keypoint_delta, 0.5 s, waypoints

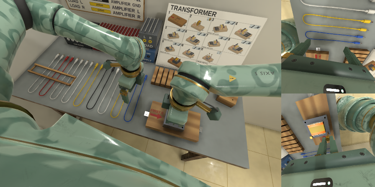R 107 432 162, -1 100 1, -30 1 -96, 12. L -33 470 296, 0 100 0, 42 0 91, 110. Base. Head 25 60. Camera 576, 0 86 51, 100 0 0

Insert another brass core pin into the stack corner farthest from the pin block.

R491510502496500498499500507 L500500500500500500500500500 B500500500 E501500
